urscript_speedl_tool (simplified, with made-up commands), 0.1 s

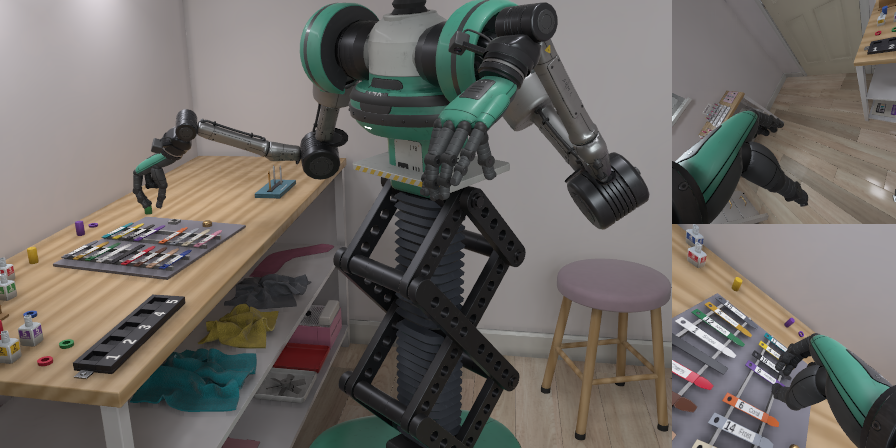R -467 471 1662, -2 100 4, -95 -4 32, 18, tips 15 30 124, 24 63 125, 7 64 125, -10 40 66, -21 39 60. L 157 243 916, 0 100 0, 79 0 62, 96, tips 15 12 123, 21 -106 124, 4 -106 125, -13 -107 122, -28 -104 102. Base. Camera 576, -1 31 95, 100 4 0

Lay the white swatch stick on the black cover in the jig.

right: speedl(in_tool([0.230, 0.049, 0.034, 0.00, 0.00, 0.00]), a=5)
right: rq_move(206)
right: set_thumb([0.000, 0.000, 0.000])
right: set_index([0.000, 0.000, 0.000])
right: set_middle([0.000, 0.000, 0.000])
right: set_ring([0.000, 0.000, 0.000])
right: set_little([0.000, 0.000, 0.000])
left: speedl(in_tool([0.000, 0.000, 0.000, 0.00, 0.00, 0.00]), a=5)
left: rq_move(0)
left: set_thumb([0.000, 0.000, 0.000])
left: set_index([0.000, 0.000, 0.000])
left: set_middle([0.000, 0.000, 0.000])
left: set_ring([0.000, 0.000, 0.000])
left: set_little([0.000, 0.000, 0.000])
set_base([0.000, 0.000, 0.00])
